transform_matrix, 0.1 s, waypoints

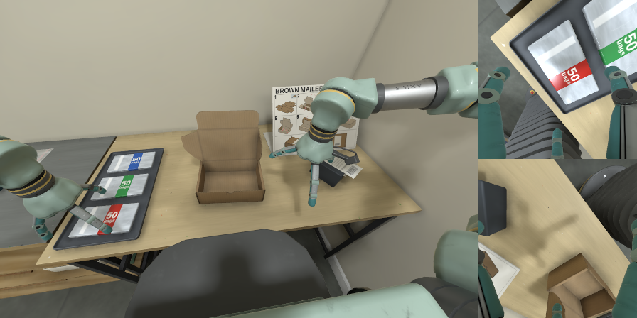R 394 -253 138, 0 0 -100, -29 96 0, 142, tips 0 -109 127, 96 55 128, -95 55 129. L 356 388 94, 0 0 -100, 100 -3 0, 142, tips 0 86 145, 74 -43 144, -74 -43 144. Base. Camera 105 -10 531, 69 -9 -72, -13 -99 0
right matrix: -0.958 -0.286 0.003 0.394 -0.286 0.958 0.000 -0.253 -0.003 -0.001 -1.000 0.138; gripper: 0.142; thumb: 0.000 -0.109 0.127; index: 0.096 0.055 0.128; middle: -0.095 0.055 0.129
left matrix: 0.034 0.999 0.001 0.356 0.999 -0.034 -0.004 0.388 -0.004 0.001 -1.000 0.094; gripper: 0.142; thumb: 0.000 0.086 0.145; index: 0.074 -0.043 0.144; middle: -0.074 -0.043 0.144
base: 0.000 0.000 0.000

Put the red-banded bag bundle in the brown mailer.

right matrix: -0.960 -0.279 0.001 0.394 -0.279 0.960 -0.004 -0.253 0.000 -0.004 -1.000 0.138; thumb: 0.000 -0.110 0.127; middle: -0.096 0.055 0.128
left matrix: 0.034 0.999 0.000 0.361 0.999 -0.034 -0.004 0.392 -0.004 0.000 -1.000 0.068; middle: -0.075 -0.043 0.144
base: 0.000 0.000 -0.001
